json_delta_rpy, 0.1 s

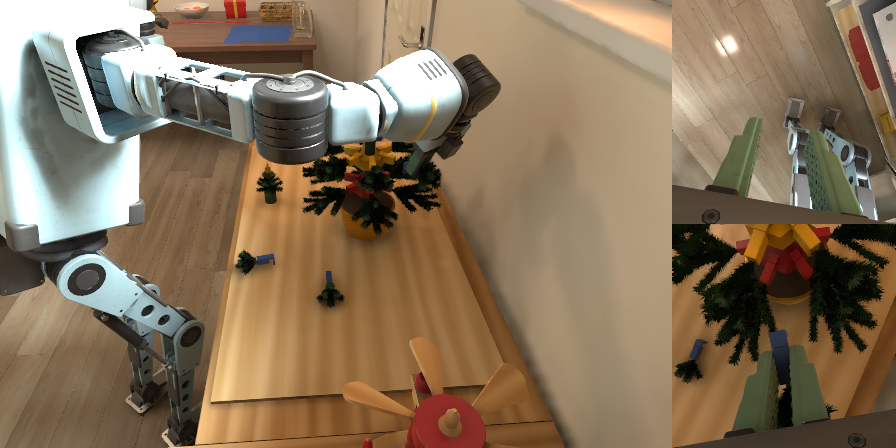R 379 -616 260, 10 42 -90, 98 -22 1, 11. L 377 266 244, -1 0 -100, 3 -100 0, 34. Base. Camera -317 -967 700, 62 49 -61, 62 -78 0

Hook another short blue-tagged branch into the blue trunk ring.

{"right": {"position": {"x": 15.3, "y": 18.4, "z": 17.2}, "rotation": {"roll": 0.2, "pitch": 0.1, "yaw": 4.8}, "grip": 0.00}}
